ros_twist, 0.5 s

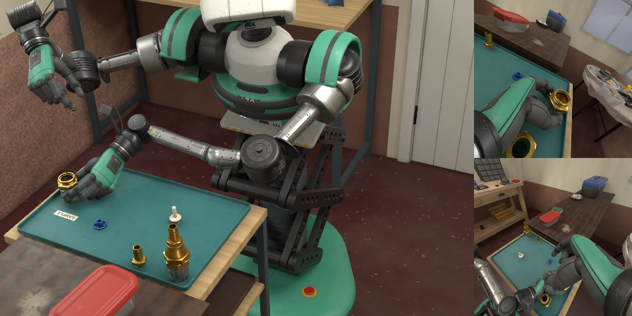R 496 -255 269, -20 53 -83, 94 35 -1, 26, tips 15 18 124, 15 75 125, 6 43 74, -10 41 66, -21 39 60. L 535 -291 33, 47 -73 -50, -84 -54 0, 40, tips 15 -21 124, 24 -79 125, 6 -73 125, -10 -40 66, -21 -39 60. Base. Camera 1493 730 1019, -71 -41 -57, -47 88 -6

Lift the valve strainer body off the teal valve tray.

right_twist: {linear: {x: 0.000, y: 0.000, z: 0.000}, angular: {x: 0.00, y: 0.00, z: 0.00}}
right_gripper: {position: 0.026}
right_thumb: {thumb_x: 0.000, thumb_y: 0.000, thumb_z: 0.000}
right_index: {index_x: 0.000, index_y: 0.000, index_z: 0.000}
right_middle: {middle_x: 0.000, middle_y: 0.000, middle_z: 0.000}
right_ring: {ring_x: 0.000, ring_y: 0.000, ring_z: 0.000}
right_little: {little_x: 0.000, little_y: 0.000, little_z: 0.000}
left_twist: {linear: {x: 0.000, y: 0.000, z: 0.000}, angular: {x: 0.00, y: 0.00, z: 0.00}}
left_gripper: {position: 0.018}
left_thumb: {thumb_x: 0.005, thumb_y: -0.055, thumb_z: -0.018}
left_index: {index_x: -0.002, index_y: 0.034, index_z: -0.005}
left_middle: {middle_x: 0.000, middle_y: 0.029, middle_z: -0.009}
left_ring: {ring_x: 0.000, ring_y: 0.000, ring_z: -0.012}
left_little: {little_x: 0.001, little_y: -0.003, little_z: -0.008}
cmd_vel: {linear: {x: 0.000, y: 0.000}, angular: {z: 0.000}}
